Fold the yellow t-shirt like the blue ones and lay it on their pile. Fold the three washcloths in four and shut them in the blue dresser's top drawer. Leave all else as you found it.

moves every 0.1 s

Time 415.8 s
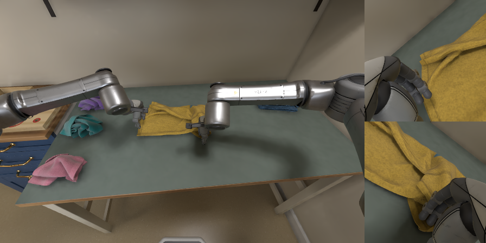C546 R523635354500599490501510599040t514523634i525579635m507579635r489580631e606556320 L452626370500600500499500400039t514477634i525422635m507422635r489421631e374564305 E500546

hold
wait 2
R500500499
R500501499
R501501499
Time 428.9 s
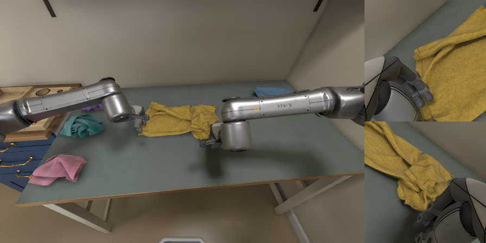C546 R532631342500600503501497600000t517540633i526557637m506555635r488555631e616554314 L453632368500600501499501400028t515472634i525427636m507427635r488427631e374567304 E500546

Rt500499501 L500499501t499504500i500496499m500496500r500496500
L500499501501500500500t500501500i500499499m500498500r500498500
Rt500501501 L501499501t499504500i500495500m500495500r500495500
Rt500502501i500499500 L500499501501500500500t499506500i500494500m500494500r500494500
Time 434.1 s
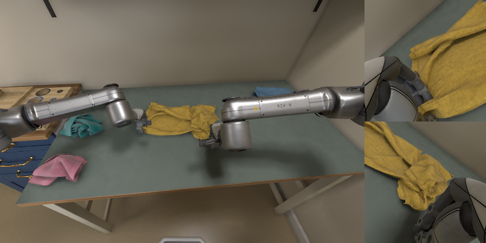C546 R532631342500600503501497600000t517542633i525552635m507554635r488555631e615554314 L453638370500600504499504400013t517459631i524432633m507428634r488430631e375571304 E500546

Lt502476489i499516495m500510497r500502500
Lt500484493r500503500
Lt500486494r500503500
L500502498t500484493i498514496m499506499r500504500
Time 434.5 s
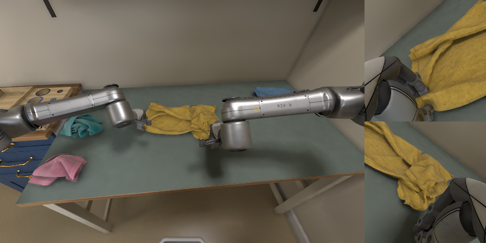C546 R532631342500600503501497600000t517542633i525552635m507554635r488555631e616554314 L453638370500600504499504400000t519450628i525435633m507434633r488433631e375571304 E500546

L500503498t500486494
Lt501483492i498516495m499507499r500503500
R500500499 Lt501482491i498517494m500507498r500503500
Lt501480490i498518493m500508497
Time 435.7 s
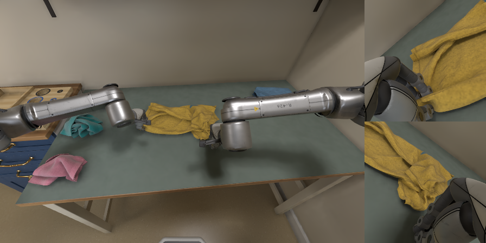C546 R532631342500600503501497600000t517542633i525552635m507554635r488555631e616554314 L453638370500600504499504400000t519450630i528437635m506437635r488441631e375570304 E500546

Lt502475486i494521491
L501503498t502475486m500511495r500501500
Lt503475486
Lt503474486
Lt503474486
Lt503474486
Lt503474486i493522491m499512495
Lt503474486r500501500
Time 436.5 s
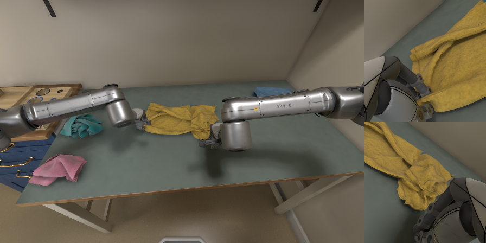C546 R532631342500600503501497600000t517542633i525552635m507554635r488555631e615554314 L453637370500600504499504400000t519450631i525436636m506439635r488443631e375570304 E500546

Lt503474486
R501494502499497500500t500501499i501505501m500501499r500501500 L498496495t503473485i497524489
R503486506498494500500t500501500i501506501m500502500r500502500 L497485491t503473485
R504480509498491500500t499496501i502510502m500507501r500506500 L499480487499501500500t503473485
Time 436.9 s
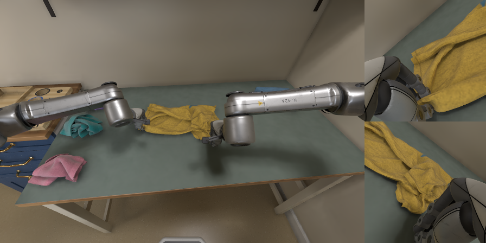C546 R533628343500600501495499600000t517541633i525553635m507555635r488556631e617551313 L453634367500600504499504400000t519450631i525436636m505440635r488444631e374569303 E500546

R504479510498490500500t499497501i502509501m500505501r500504500 L500483483498502500500t503473485
R503479512499489500500t499496500i501509500m500506500r500506500 L501488479498503500500t503473485r500501500
R502480514500489500500t500499500i500505500m500501500r500501500 L501490476498503500500t503473485
R502480517500490500500t500498500i499506499m500504500r500503500 L502493473499504500500t503473485
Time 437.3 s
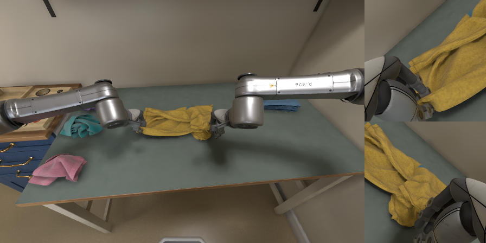C546 R534619349500600500479500598007t516538634i526561636m507561635r488562631e622543309 L453629358500600501494501400000t519449631i525436636m505440635r488444631e371565301 E500546

R502481517500490500500t500500501i499503499m500502500r500501500 L502494472499504500500t503473485
R502483516500490501500t499497501i500505500m500505500r500505500 L502496471498504500500t503473485
R501485516500491501500t500499500i500501500m500501500r500502500 L502498472498505500500t503473485i496525489
R500487516500492501500t499496500i500504500m500504500r500504500 L502499473499505500500t503473485
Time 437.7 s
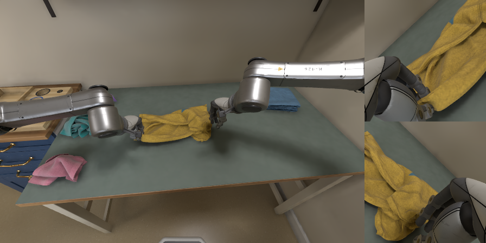C546 R535612357500600499466501594013t516536634i525565636m507565635r488565631e624538307 L454628346500600500487500401000t519449631i523435636m505440635r488445631e367563298 E500546

R497489515500492500500t500501500i500500499m499500500r501500500 L503500473500504500500t503473485m501510495
R494490514501492500500t500498500i500503500m500503500r500503500 L503500473500504500500t503473485
R491490515501492500500t500500499i499500500m500501500r500501500 L502500473499505500500t503473485
R489491515500493500500t499496500i500504500m500504500r500504500 L502500473499505500500t503473485
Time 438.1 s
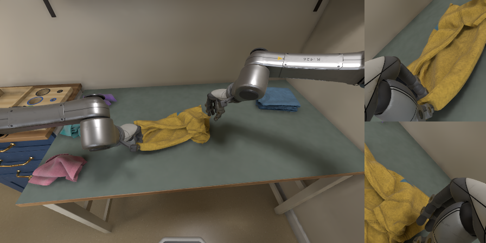C546 R532608363501600500455500589017t516534634i525567635m506567635r489568631e622536308 L455628335500600500481500402000t519449631i522435636m506440635r488445631e365563295 E500546

R487492515500493501500t500499500i500500499m500501500r500501500 L502501473500505500500t503473485
R485494515500493501500t499496500i500503500m500503500r500503500 L503501473500504500500t503473485
R485495514501493500500t499494500i500506500m500506500r500506500 L503501473499504500500t503473485
R489496510501495500500t499491500i500509501m500509500r500509500 L502501481499503500500t503473485
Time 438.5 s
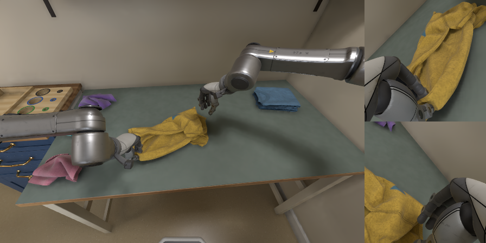C546 R526606370501600500446501584028t515529634i525573635m506573635r489573631e617537312 L456629324500600500475500403000t519449631i522435636m506440635r488445631e363563292 E500546

Rt498490500i500510500m500510500r500510500 L501501491t503473485
Lt503473485
Lt503473485
Lt503473485
Lt503473485
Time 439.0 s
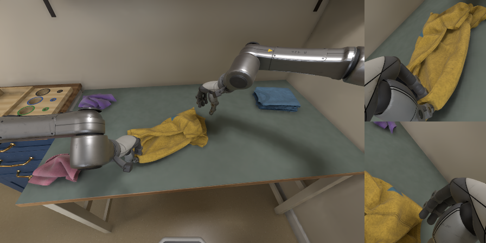C546 R525606370500600500445500584045t514520634i525581635m506581635r489582631e616537313 L456629323500600499475499403000t519449631i522435636m506440635r488445631e363564292 E500546

Lt503473485
L501500500t503473485
Lt503473485
Lt503473485
Lt503473485
Lt503473485
Lt503473485
R502497498499501502500t500498500i500503500m500503500r500503500 L501489501501502500500t503473485
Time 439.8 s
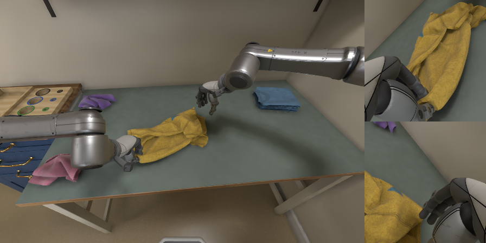C546 R525606370500600500445500584045t514520634i525581635m506581635r489582631e617537313 L456629323500600499475499403000t519449631i522435636m506440635r488445631e363564292 E500546

R504493497498503504500 L504474503501505500500t503473485m499511495
R507490496497505506500 L506464505500507500500t503473485
R508489495497505506500t500499500 L506461506500508500500t503473485
R507490494497505506500 L506461507500507500500t503473485
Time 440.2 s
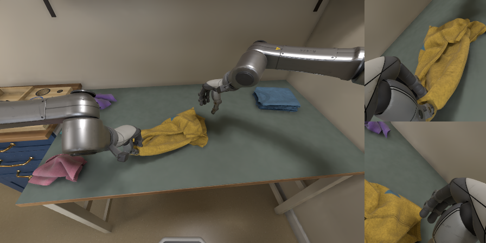C546 R527603369493600496450499587049t513519634i525584635m506584635r489584631e620537310 L458616326500600500466500406000t519449631i521435636m505441635r488445631e363554293 E500546

R506490494496506506500 L506461507500507500500t503473485
R506490494496506506500 L506462506500507500500t503473485
R506489494497505507500 L506462506500507500500t503473485
R505489493497505507500 L506462506500507500500t503473485
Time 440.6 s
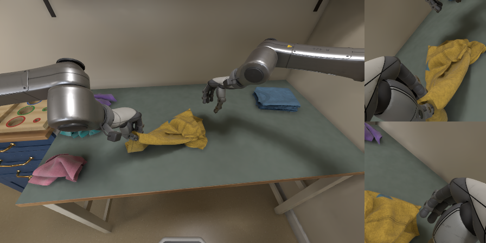C546 R529598367483598492457500590050t513518634i525584635m506584635r489584631e625537306 L461600329500600500456500410000t519449631i521435636m505441635r488445631e363544294 E500546

R505490493497505506500 L507462506500507500500t503473485
R505491492497505506500t500498500i500501500m500501500r500501500 L507463506500507500500t503473485
R505490491497505506500t500499500i500500501m500500499r500501500e508497491 L508462507500506499500t503473485
R505490491498505506500t500498500i500502500m500502500r500502500e507495491 L508462507500505499500t503473485
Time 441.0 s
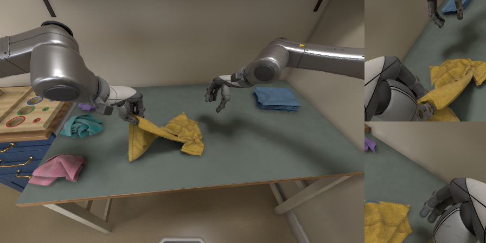C546 R531594364473596490465500594051t513517634i525584635m506584635r489585631e629536301 L464584332500600500448500415000t519449631i521435636m505441635r488445631e365537294 E500546

R504490490498506507500t500499500i500501500m500501500r500501500 L509462507500505500500t503473485
R504490489498506507500t500498500i500502500m500503501r500502500 L509463506500505500500t503473485
R504490489498505507500t500499500i500501500m500500501r500499500 L509463506500506500500t503473485
R503491489498505506500t500498500i500502500m500502500r500502500 L508462506500506500500t503473485
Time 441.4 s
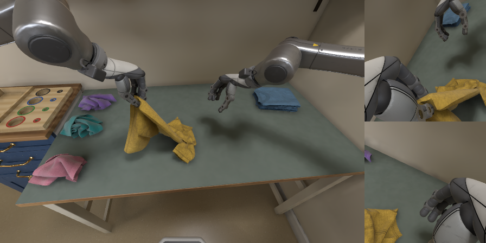C546 R532590360463592490472499596054t513516634i525586636m506586636r489586631e633534296 L467568335500600500441500419000t519449631i521434636m505441635r488445631e368531298 E500546

R503491489498505506500t500500499i500500499m500499500r501500500 L507462506500505500500t503473485
R502490489498505507500t500497500i500502500m500503499r500503500 L505462505501505500500t503473485
R501491489498505507500 L504462504501505500500t503473485e507486504
R500491489498506507500 L502461503500504500500t503473485
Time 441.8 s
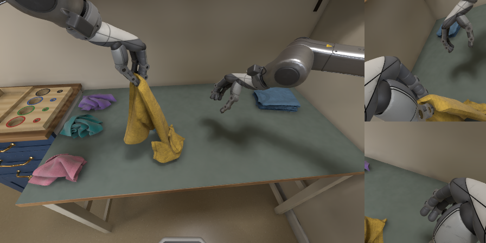C546 R533586356454588491480500598059t512513634i525588635m506588635r489588631e636533291 L470552338500600500435500424000t519449631i521434636m505441635r488445631e372526300 E500546

R499491490499506507500 L501461503500503500500t503473485
R499491490499506508500 L500462502500503500500t503473485
R499492490499506508500 L500461502500503500500t503473485
R498492490499506508500 L500461502500503500500t503473485
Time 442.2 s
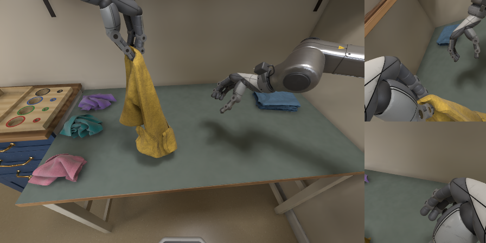C546 R532583352443582494489500599060t512513634i525588636m507589635r489589631e639532287 L470535339500600500431500427000t519449631i521434636m505441635r488445631e376519302 E500546

R498492490499506508500 L500461501500503500500t503473485
R497492490499506508500 L499461501501503500500t503473485
R497492490500506508500 L499461500501503500500t503473485
R497494493500505506500 L499471499500503500500t503473485
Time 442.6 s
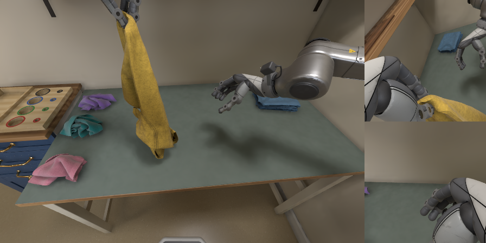C546 R531579348433575499499500600060t512513634i525588636m506589635r489589631e641532283 L470519340500600500428500431000t519449631i521434636m505441635r488445631e381513304 E500546

R498497496 L500486499t503473485
Lt503473485
Lt503473485
Lt503473485
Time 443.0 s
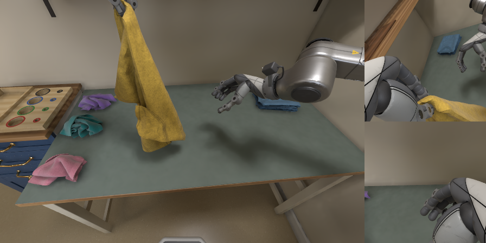C546 R530579348432573500501500600060t512513634i525588636m506589635r489589631e641532282 L470516341500600500427500432000t519449631i521434636m505441635r488445631e382512304 E500546

Lt503473485
Lt503473485
R499499498 L499499498t503473485
Lt503473485
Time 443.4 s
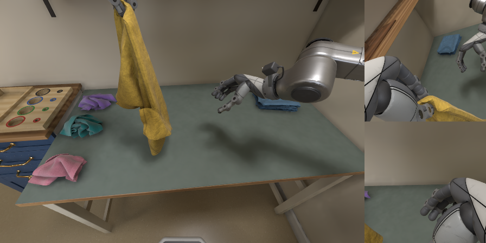C546 R530579348432573500501500600060t512513634i525588636m506589635r489589631e641532282 L470516340500600500427500432000t519449631i521434636m505441635r488445631e382512304 E500546

L499499498t503473485
Lt503473485
Lt503473485
Lt503473485
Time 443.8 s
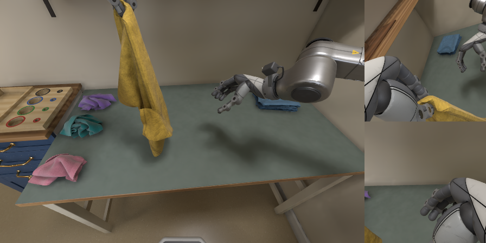C546 R530578348432573500500500600060t512513634i525588636m506589635r489589631e641532282 L470516340500600500427500432000t519449631i521434636m505441635r488445631e382512304 E500546

Lt503473485
Lt503473485
Lt503473485
Lt503473485
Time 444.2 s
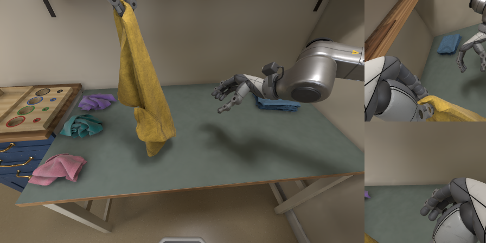C546 R530578348432573500500500600060t512513634i525588636m506589635r489589631e641532282 L470516340500600500427500432000t519449631i521434636m505441635r488445631e382512304 E500546

Lt503473485
Lt503473485
Lt503473485
Lt503473485
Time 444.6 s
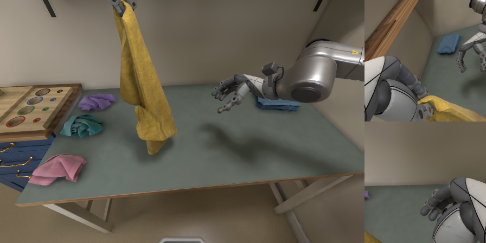C546 R530578348432573500500500600060t512513634i525588636m507589635r489589631e641532282 L470516340500600500427500432000t519449631i521434636m505441635r488445631e382512304 E500546

Lt503473485
Lt503473485
Lt503473485
Lt503473485
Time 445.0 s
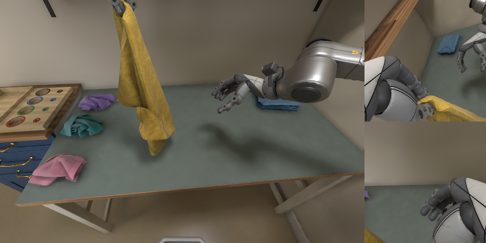C546 R530578348432573500500500600060t512513634i525588636m507589635r489589631e641532282 L470516340500600500427500432000t519449631i521434636m505441635r488445631e382512304 E500546

Lt503473485
Lt503473485
Lt503473485
Lt503473485
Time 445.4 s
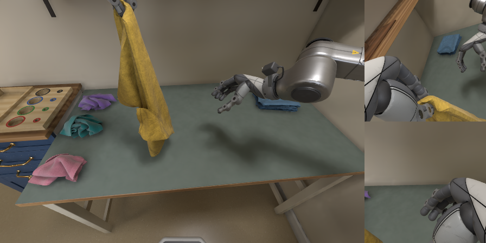C546 R530578348432573500500500600060t512513634i525588636m507589635r489589631e641532282 L470516340500600500427500432000t519449631i521434636m505441635r488445631e382512304 E500546

Lt503473485
Lt503473485
Lt503473485
Lt503473485
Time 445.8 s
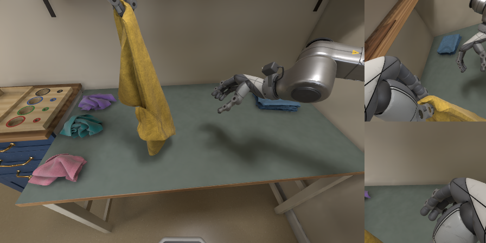C546 R530578348432573500500500600060t512513634i525588636m506589635r489589631e641532282 L470516340500600500427500432000t519449631i521434636m505441635r488445631e382512304 E500546

Lt503473485
Lt503473485
Lt503473485
Lt503473485
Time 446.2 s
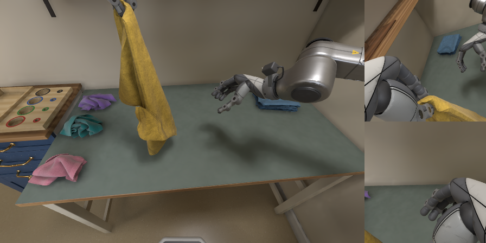C546 R530578348432573500500500600060t512513634i525588636m506589635r489589631e641532282 L470516340500600500427500432000t519449631i521434636m505441635r488445631e382512304 E500546

Lt503473485
Lt503473485
Lt503473485
Lt503473485
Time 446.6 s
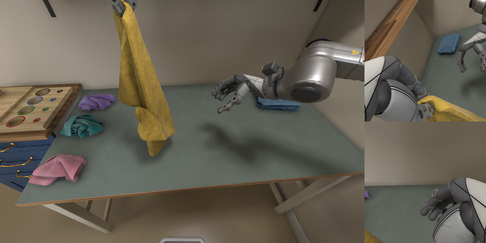C546 R530578348432573500500500600060t512513634i525588636m506589635r489589631e641532282 L470516340500600500427500432000t519449631i521434636m505441635r488445631e382512304 E500546

Lt503473485
Lt503473485
Lt503473485
Lt503473485
Lt503473485
L500497499500497500500t503473485
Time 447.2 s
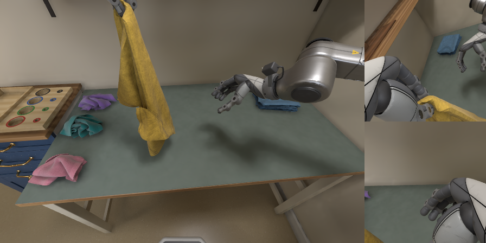C546 R530578348432573500500500600060t512513634i525588636m507589635r489589631e641532282 L470516340500600500427500432000t519449631i521434636m505441635r488445631e382512304 E500546

L501493499500490500500t503473485
L502489499500484500500t503473485e505483495
L503488498501482500500t503473485
L503488498501482500500t503473485
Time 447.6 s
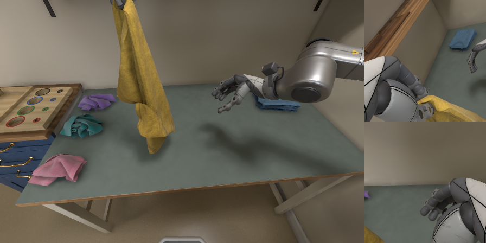C546 R530578348432573500500500600060t512513634i525588636m507589635r489589631e641532282 L471512340500600500442500418000t519449631i521434636m505441635r488445631e384505302 E500546

L502489499500482500500t503473485
L501490500500482500500t503473485
L502491500501482500500t503473485
L502493500501482500500t503473485
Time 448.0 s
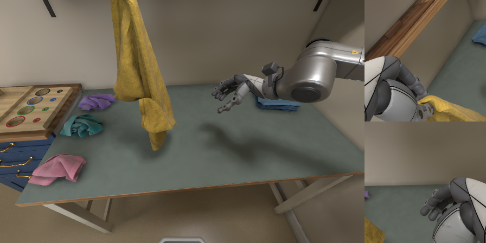C546 R530579348432573500500500600060t512513634i525588636m506589635r489589631e641532282 L472508341500600500466500406000t519449631i521435636m505441635r488445631e388498301 E500546

L502494499500482500500t503473485
L502495499500482500500t503473485
L502496500500482500500t503473485e513485499
L501497501501482500500t503473485e512481494
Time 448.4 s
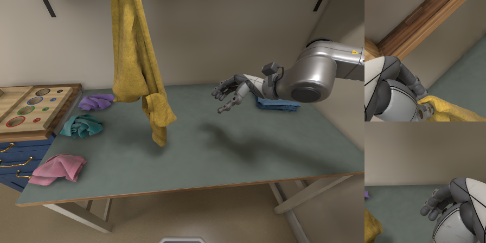C546 R530579348432573500500500600060t512513634i525588636m506589635r489589631e641532282 L473506341500600500492500400000t519449631i521434636m505441635r488445631e393492301 E500546

L501497501501482500500t503473485e513479491
L501496500500482500500t503473485e514479491
L501496500500482500500t503473485e516480492
L501497501500482501500t503473485e516480492
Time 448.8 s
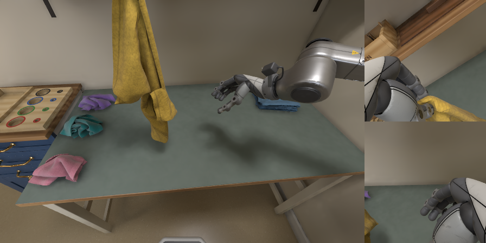C546 R530579348432573500500500600060t512513634i525588636m507589635r489589631e641532283 L474505342501600500519500402000t519449631i521434636m505441635r488445631e398483297 E500546

L501498501500482501500t503473485e517481492
L501498500501482500500t503473485e518482492
L501498500501482500500t503473485e518483492
L500498500500482500500t503473485e520483492
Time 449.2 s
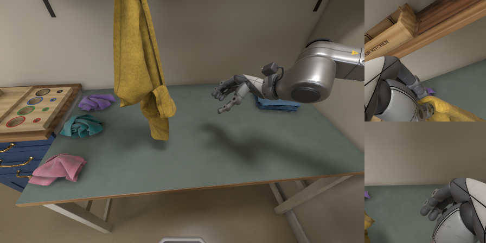C546 R530579348432573500500500600060t512513634i525588636m506589635r489589631e641532283 L474505343500600500545500411000t519449631i521434636m505441635r488445631e406475293 E500546

L501498500500482500500t503473485e521484492
L501498500500482500500t503473485e521485492
L501499499500482500500t503473485e522486493
L501499499501482500500t503473485e522487493
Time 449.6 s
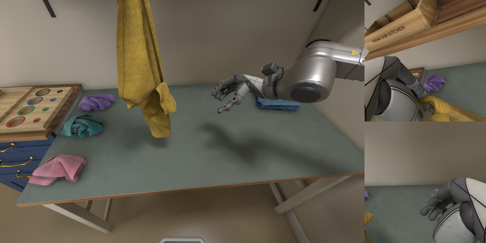C546 R530579348432573500500500600060t512513634i525588636m506589635r489589631e641532283 L475505343500600500567500426000t519449631i521434636m505441635r488445631e414468289 E500546

L500499498501482500500t503473485e523488494
L500499498500482500500t503473485e523489494
L500499499500482500500t503473485e524490495
L501499499500482500500t503473485e525491495
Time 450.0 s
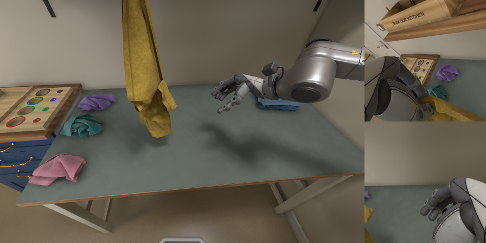C546 R530579348432573500500500600060t512513634i525588636m506589635r489589631e641532283 L476505344500600500585500447000t519449631i521434636m505441635r488445631e423463285 E500546

L501499499500482500500t503473485e525492496
L501499498500482501500t503473485e525494496
L501499498500482500500t503473485e524496499
L501499499500482500500t503473485e522498501
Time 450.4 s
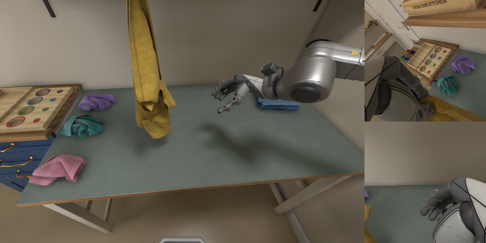C546 R530579348432573500500500600060t512513634i525588636m506589635r489589631e641532283 L477505343500600500596500471000t519449631i521434636m505441635r488445631e433460283 E500546

L500500499500482500500t503473485e523498500
L500500499500485500500t503473485e522498497
L500499498500491500500t503473485
Lt503473484i500527488
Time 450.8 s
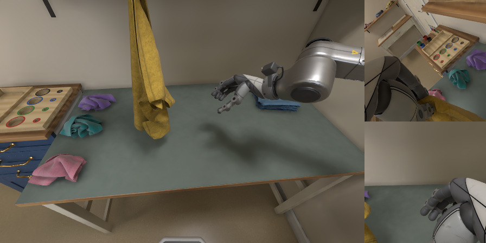C546 R530579348432573500500500600060t512513634i525588636m506589635r489589631e641532283 L477505343500600500600500492000t519449631i521434636m505441635r488445631e440459282 E500546

Lt503473484
Lt503473485
Lt503473485
Lt503473485
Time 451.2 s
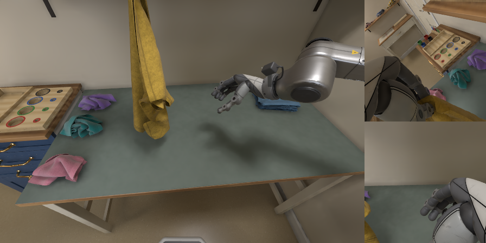C546 R530578348432573500500500600060t512513634i525588636m506589635r489589631e641532283 L477505343500600500600500492000t519449631i523435636m505441635r488445631e441459282 E500546

Lt503473485r500501500
Lt503473485
Lt503473485
Lt503473484i498527488
